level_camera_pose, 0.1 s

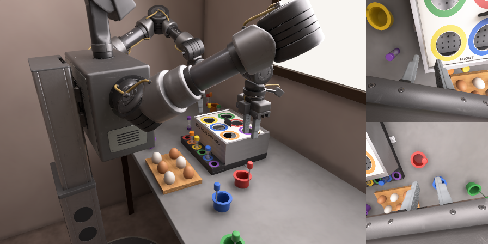R 215 414 782, 0 100 0, 43 0 -90, 33. L 75 493 1183, 8 100 0, 5 0 -100, 33. Base. Camera 1459, -1 43 90, 100 2 0
R554603445500600500543500410033 L519623546508600500505500400033 B500500500

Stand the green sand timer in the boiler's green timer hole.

R554603445500600501543500410033 L525624559513599500496500400033
